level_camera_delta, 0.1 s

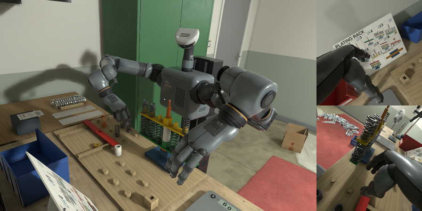R -143 442 879, 14 98 14, 75 -1 -66, 49, tips 16 14 124, 27 79 125, 6 79 125, -13 41 67. L 98 313 425, -16 97 21, 80 0 60, 96, tips 17 13 122, 29 -106 123, 6 -107 125, -18 -107 121. Camera 1486, 2 38 93, 100 -6 0

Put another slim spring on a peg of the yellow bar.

R499518549500497501499t500500500i500500501m500500500r500500500 L501500500500500500500
